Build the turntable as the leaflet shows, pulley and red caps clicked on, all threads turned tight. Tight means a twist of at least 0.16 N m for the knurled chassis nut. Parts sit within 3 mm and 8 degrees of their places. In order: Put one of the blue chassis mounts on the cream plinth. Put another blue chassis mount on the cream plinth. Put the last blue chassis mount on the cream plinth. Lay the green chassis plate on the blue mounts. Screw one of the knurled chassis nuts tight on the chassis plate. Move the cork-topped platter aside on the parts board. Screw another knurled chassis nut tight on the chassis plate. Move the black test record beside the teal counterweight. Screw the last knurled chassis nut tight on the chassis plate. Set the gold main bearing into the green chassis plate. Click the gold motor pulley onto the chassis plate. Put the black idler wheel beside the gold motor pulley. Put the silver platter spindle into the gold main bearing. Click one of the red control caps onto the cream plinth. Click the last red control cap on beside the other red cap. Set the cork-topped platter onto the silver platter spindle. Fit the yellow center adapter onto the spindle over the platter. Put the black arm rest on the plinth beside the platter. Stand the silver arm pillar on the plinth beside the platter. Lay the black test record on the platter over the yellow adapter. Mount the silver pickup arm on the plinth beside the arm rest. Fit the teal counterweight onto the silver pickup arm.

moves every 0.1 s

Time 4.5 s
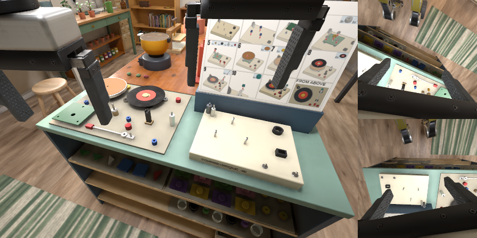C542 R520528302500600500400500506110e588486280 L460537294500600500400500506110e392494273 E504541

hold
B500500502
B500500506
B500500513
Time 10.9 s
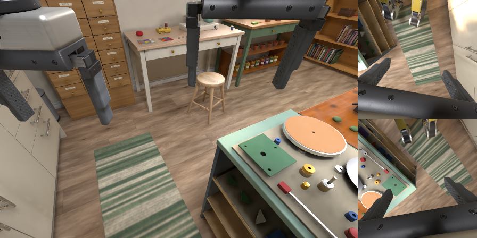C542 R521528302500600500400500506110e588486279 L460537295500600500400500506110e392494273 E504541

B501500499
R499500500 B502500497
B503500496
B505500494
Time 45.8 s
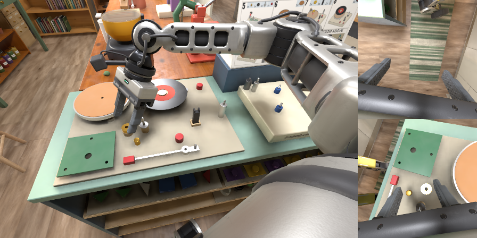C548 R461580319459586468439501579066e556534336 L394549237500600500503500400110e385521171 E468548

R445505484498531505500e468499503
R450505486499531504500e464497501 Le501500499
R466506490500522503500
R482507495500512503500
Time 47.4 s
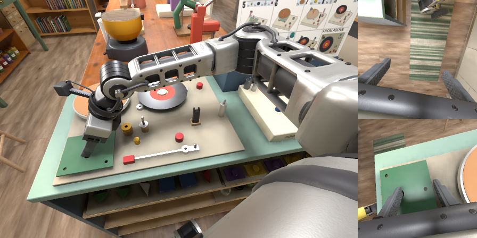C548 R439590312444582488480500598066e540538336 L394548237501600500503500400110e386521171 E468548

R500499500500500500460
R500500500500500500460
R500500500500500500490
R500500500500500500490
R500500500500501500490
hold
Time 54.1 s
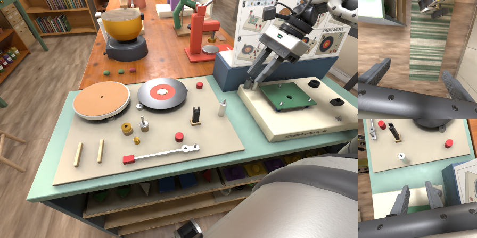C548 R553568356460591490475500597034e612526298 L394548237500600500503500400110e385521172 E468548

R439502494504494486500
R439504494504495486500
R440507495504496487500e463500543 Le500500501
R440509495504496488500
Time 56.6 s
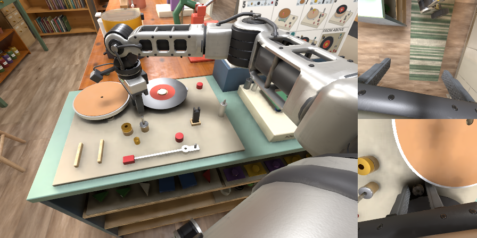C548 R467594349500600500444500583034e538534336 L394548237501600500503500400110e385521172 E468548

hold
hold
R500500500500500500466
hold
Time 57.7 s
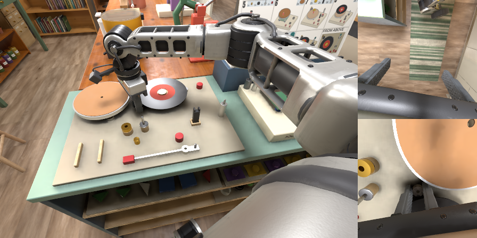C548 R466594349500600500444500583023e537535336 L394548237501600500503500400110e385521172 E468548

R495498496
R497491498
R502483497500498500500
R514475490500487500500
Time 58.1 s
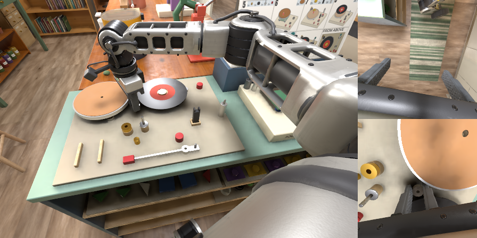C548 R465590347500600500444500583023e536533336 L394548237501600500503500400110e385521172 E468548

R527470483500476500500
R541472483500476500500
R552479488499482500500
R558486493499489499500
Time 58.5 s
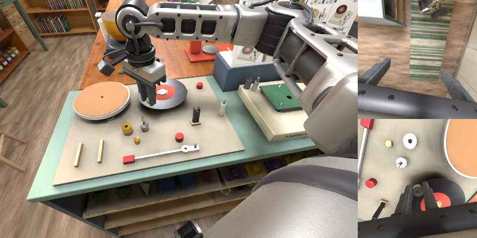C548 R482579341499600501420499561023e554528337 L394548237501600500503500400110e385521172 E468548

R560491496499493499500
R560494498
R561495500499498499500
R561496501500496499500
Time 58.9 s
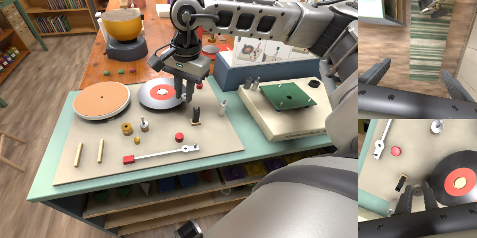C548 R508575340500600500416500555023e579527330 L394548237501600500503500400110e385521171 E468548

R561497501500494500500
R561497501499492500500
R560497501499488499500
R560497501500481499500
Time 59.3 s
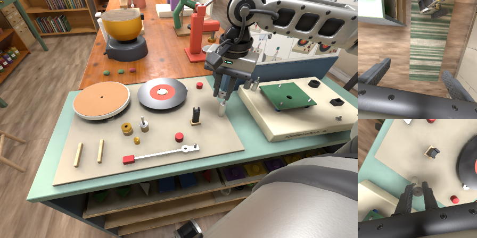C548 R534574341499600500410499543023e601527313 L394548237501600500503500400110e385521171 E468548

R560498501500476499500
R560498501500471499500
R559498501500468500500e524502457
R556498500500468500500e519503460
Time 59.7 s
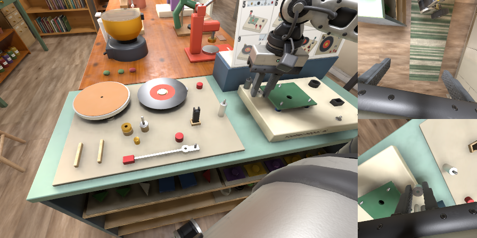C548 R561573341499600500400499502023e615527293 L394548237501600500503500400110e385521172 E468548

R551498500500470499500e514502466
R536501500500478499500e508500478
R519504500500487499500e505501488
R507504500
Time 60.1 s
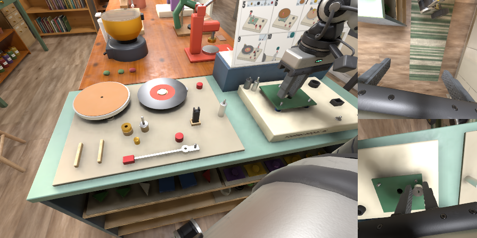C548 R577573341500600500405500470023e618528283 L394548237501600500503500400110e385521172 E468548

R502501500500498500500
R500500500
hold
hold
hold
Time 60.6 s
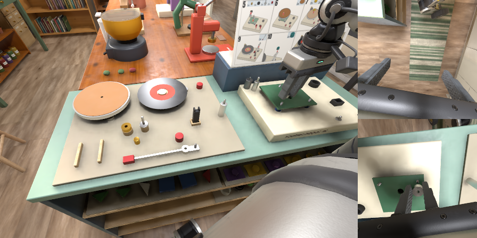C548 R577574341500600500405500468023e619528282 L394548237501600500503500400110e385521172 E468548

R501506497
R502512494
R501514495
R500512498
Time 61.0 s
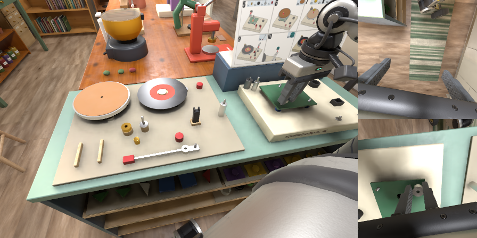C548 R578578339500600500405500468023e619527280 L394548237501600500503500400110e385521172 E468548

R500507500
hold
hold
hold
R500501500
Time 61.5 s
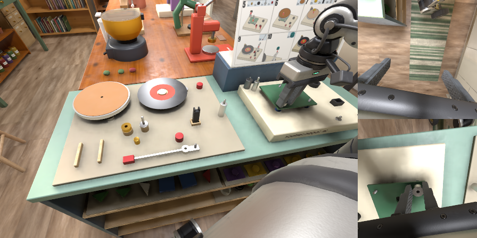C548 R578580339500600500405500468023e619527280 L394548237501600500503500400110e385521172 E468548

R500503500500504500500
R499502500500525500500
R498501500500546500500e501501501
R497501500500556500500
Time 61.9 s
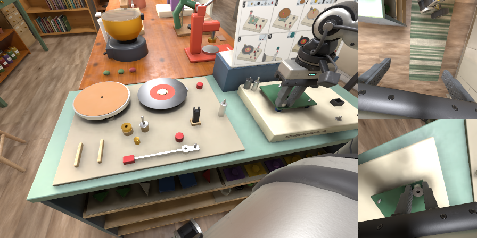C548 R577580339500600500400500504022e619527280 L394548237501600500503500400110e386521172 E468548

R497501501500557500500e500501503
R498501501500557500500
R498501502500558500500e500501504
R499501502500558500500
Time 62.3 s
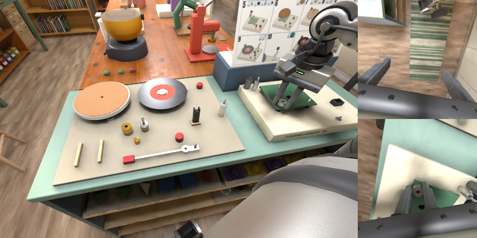C548 R576580340500600500439500579022e619527281 L394548237501600500503500400110e386521172 E468548

R499501503500558500500
R500501503500558500500e500501504
R500501503500558500500
R501501503500558500500
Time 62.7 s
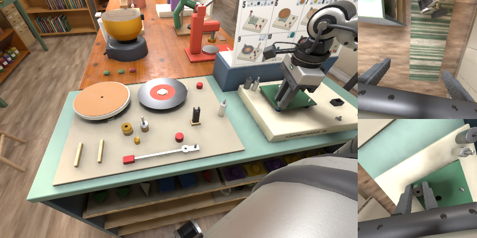C548 R576580341500600500522500598022e618527283 L394548237501600500503500400110e385521172 E468548

R502501503500557500500e501501502
R502501502500557500500
R503501502500558500500
R503501501500558500500e501500499
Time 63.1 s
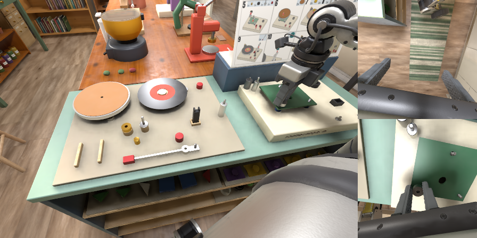C548 R577580342500600500589500546022e618527283 L394548237501600500503500400110e386521172 E468548

R503501501500558500500
R503501500500557500500e501502499
R503501499500557500500
R503501499500558500500
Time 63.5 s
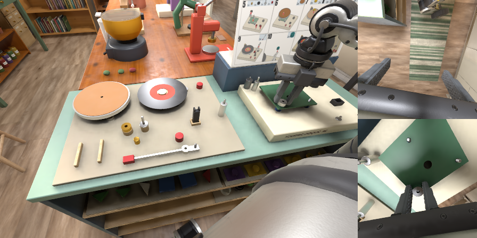C548 R578580342500600500592500461022e619527282 L394548237501600500503500400110e385521172 E468548

R503501498500558500500e502500497
R502501497500558500500
R502501497500558500500
R501501497500557500500e501501498
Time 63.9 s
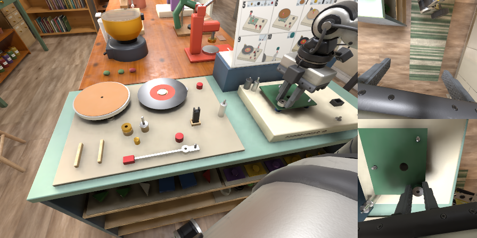C548 R579581341500600500529500404022e619527281 L394548237501600500503500400110e386521172 E468548

R500501497500557500500
R500501497500558500500
R499501497500554500500e501501499
R499501498500533500500
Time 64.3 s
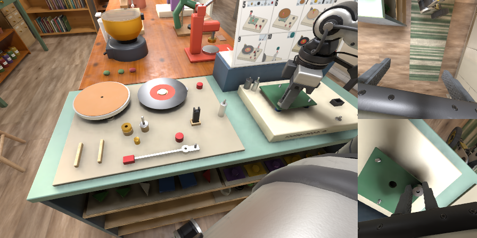C548 R579581340500600500447500415022e619527280 L394548237501600500503500400110e386521172 E468548

R500501499500511500500
R500501500500502500500
hold
hold
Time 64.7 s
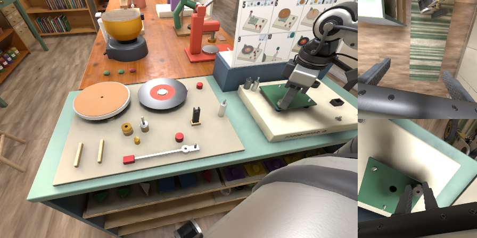C548 R579581340500600500438500422022e619527280 L394548237501600500503500400110e385521172 E468548

R500501500500500500510
R500501500500500500507
R498500502
R496500503500495500500
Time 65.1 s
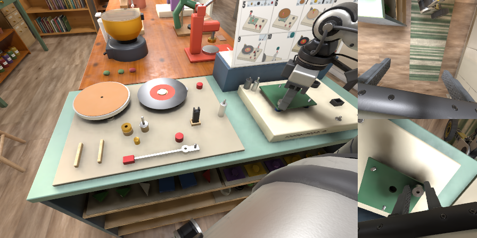C548 R578581340500600500438500422029e619527281 L394548237501600500503500400110e385521172 E468548

R497500503500474500500
R499500501500453500500
R500499500500444500500e501502501
R499500500500442500500
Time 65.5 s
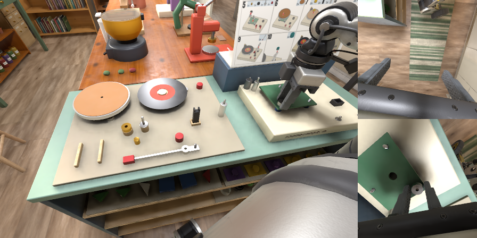C548 R578581341500600500492500400029e619527282 L394548237501600500503500400110e385521172 E468548

R500500500500442500500
R500500500500442500500e501501500
R500500500500442500500
R500500500500441500500
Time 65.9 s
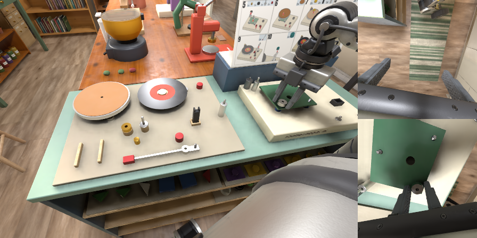C548 R577581341500600500572500431029e619527282 L394548237501600500503500400110e385521172 E468548

R500500500500441500500e501501500
R500500500500442500500
R500500500500442500500
R500500500500442500500e501501500
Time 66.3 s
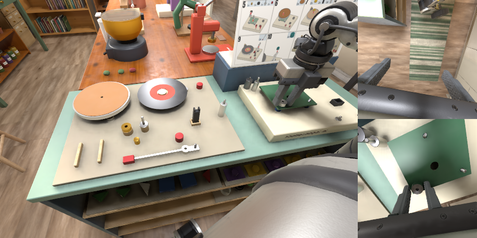C548 R577581341500600500599500513029e619527282 L394548237501600500503500400110e385521172 E468548

R500500500500442500500
R500499500500442500500
R500499500500442500500e501501500
R500500500500442500500
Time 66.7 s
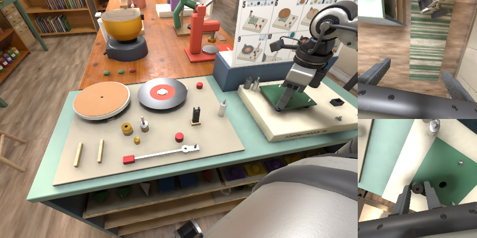C548 R577580341500600500553499585029e619527282 L394548237501600500503500400110e385521172 E468548

R500500500500442500500
R500500500499441500500e501501500
R500500500499441500500
R500500500500442500500
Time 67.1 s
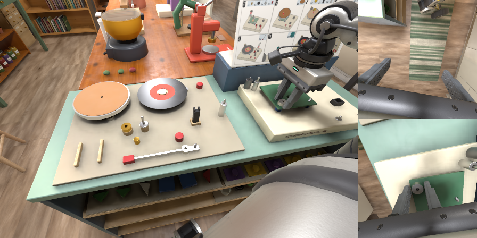C548 R577580341500600500468500595029e619527282 L394548237501600500503500400110e385521172 E468548

R500500500500442500500e501502500
R500500500500442500500
R500500501500442500500
R500500500500442500500e501500500
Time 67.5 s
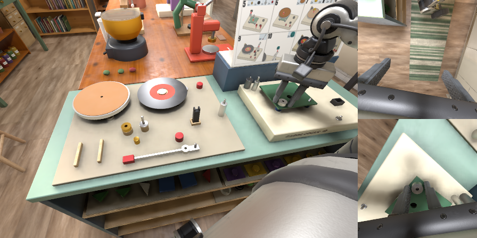C548 R577580341500600500406500535029e619527281 L394547237501600500503500400110e385521172 E468548

R500500500500442500500
R500500500500446500482
R500500500500466500500
R500500500500492500500e501502500
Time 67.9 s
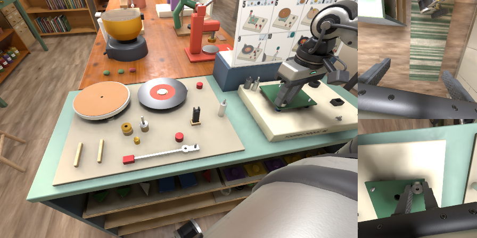C548 R577580341500600500407500464023e619527281 L394548237501600500503500400110e385521172 E468548

R500500500500523500500
R500500500500547500500e500501502
R500500500500556500500
R500500500500558500500e500500501
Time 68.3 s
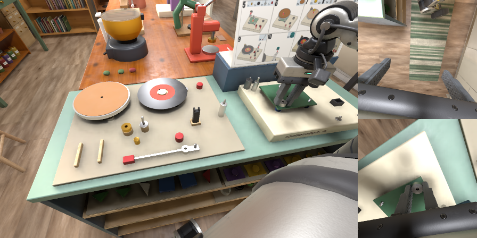C548 R577580341500600500402500520023e619527281 L394548237501600500503500400110e385521172 E468548

R500500500500558500500
R500500500500558500500e501501500
R500500500500559500500
R500500500500559500500
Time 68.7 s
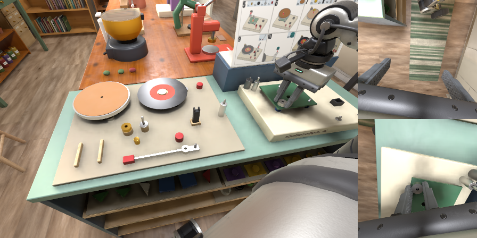C548 R577580341500600500453500588023e619527281 L394548237501600500503500400110e385521172 E468548

R500500500500558500500e501500500
R500500500500558500500
R500500500500558500500e501502501
R500500500500558500500
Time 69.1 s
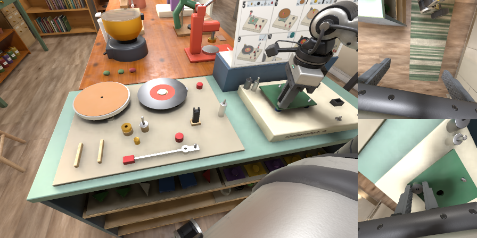C548 R577581341500600500539500592023e619527282 L394548237501600500503500400110e385521172 E468548

R500500500500558500500
R500500500500559500500e501500500
R500500500500559500500
R500500500500558500500e501502501
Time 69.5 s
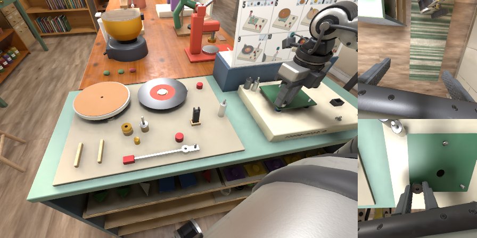C548 R577581341500600500596500528023e619527282 L394548237501600500503500400110e385521172 E468548

R500500500500558500500
R500500500500558500500
R500500500500558500500e501499499
R500500500500559500500
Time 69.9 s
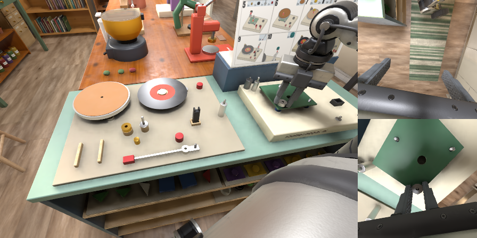C548 R577581341500600500583500444023e619527282 L394548237501600500503500400110e385521172 E468548

R500500500500559500500e501502501
R500500500500558500500
R500500500500558500500
R500500500500558500500e500500501
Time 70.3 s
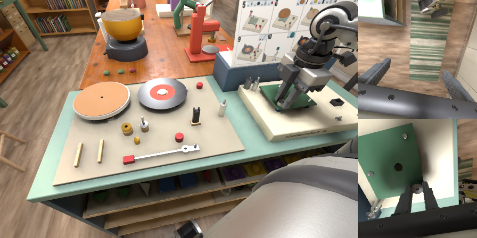C548 R577581341500600500508500400023e619527282 L394548237501600500503500400110e385521172 E468548

R500500500500558500500
R500500500500554500500
R500500500500534500500
R500500500500512500500
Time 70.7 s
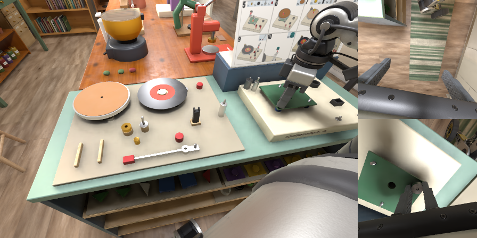C548 R577581341500600500440500420023e619526281 L394548237501600500503500400110e385521172 E468548

hold
hold
R500500500500500500510
R500500500500497500506e501504500
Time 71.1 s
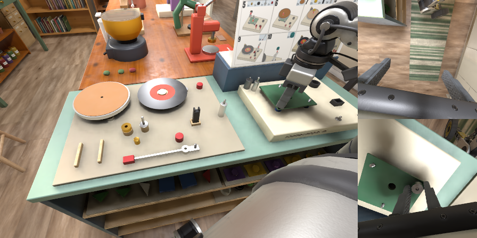C548 R577581341500600500439500421033e619526281 L394548237501600500503500400110e385521172 E468548

R500500500500476500500e500504500
R500500500500453500500
R500500500500443500500
R500500500500442500500e501501501
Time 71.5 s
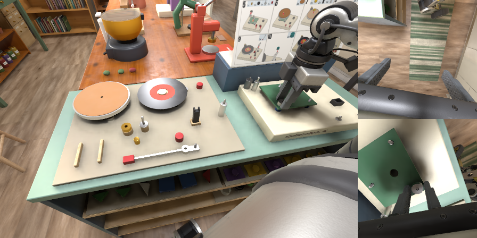C548 R577581341500600500503500400029e619527282 L394548237501600500503500400110e385521172 E468548

R500500500500442500500
R500500500500441500500
R500500500500441500500e501501500
R500500500501442500500
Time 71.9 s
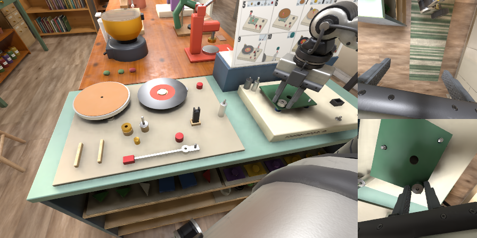C548 R577581341500600500580500440029e619527282 L394548237501600500503500400110e385521172 E468548

R501500500501442500500
R501500500500442500500e500500501
R500500500500442500500
R499500500500442500500e501502501
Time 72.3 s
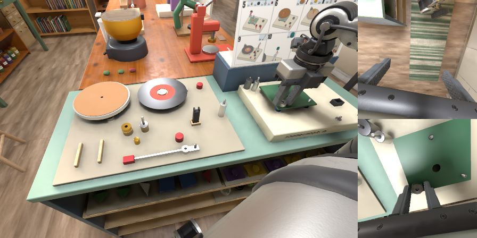C548 R577581341500600500597500523029e619527281 L394548237501600500503500400110e385521171 E468548

R500500500500442500500
R500500500500442500500
R500500500500442500500e501500499
R500500500500441500500
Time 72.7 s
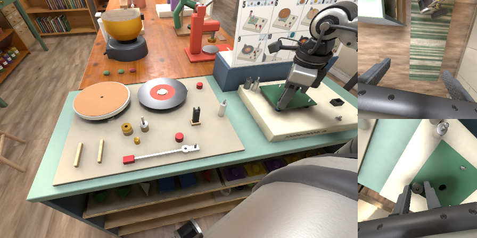C548 R577581341500600500544500590029e619527282 L394548237501600500503500400110e385521172 E468548

R500500500500441500500e501502501
R500500500500442500500
R500500500500442500500
R500500500500442500500e501501501
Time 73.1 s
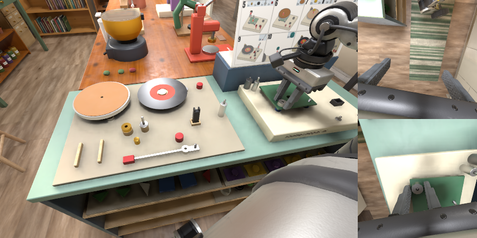C548 R577581341500600500458500591029e619527282 L394548237501600500503500400110e385521172 E468548

R500500500500442500500
R500500500500442500500
R500500500500442500500e501501501
R500500500500442500500
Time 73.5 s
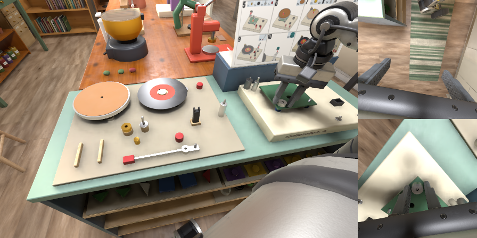C548 R577581341500600500403500525029e619527281 L394548237501600500503500400110e385521172 E468548

R500500500500442500500
R500500500500445500482e501501502
R500500500500466500500
R500500500500492500500
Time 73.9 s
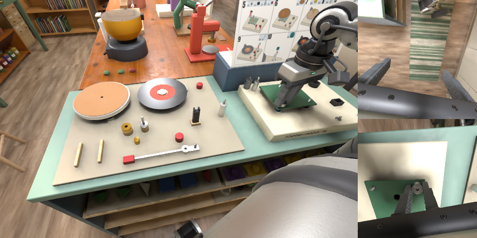C548 R577581341500600500407500463023e619528281 L394548237501600500503500400110e385521172 E468548

R500500500500523500500
R500500500500547500500
R500500500500557500500e501501501
R500500500500558500500
